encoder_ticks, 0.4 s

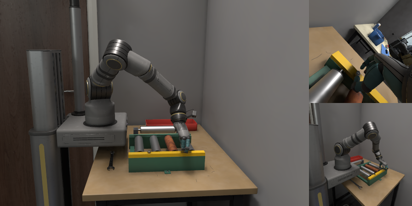R joints 72 53 64 121 82 -74 -45, 405 -196 78, 1 1 -100, 3 -100 -1, 14, tips 14 20 90, 14 58 92, 5 36 62. Torso joints 580. Base. Camera 207 -1098 465, 9 97 -21, 100 -8 1
2873,2654,2773,3427,2981,1201,1537,14,14,20,90,14,58,92,5,36,62,580,0,0,2048

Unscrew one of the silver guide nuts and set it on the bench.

2710,2785,2722,3087,3310,934,1930,14,14,20,91,14,58,92,5,37,62,581,0,0,2048
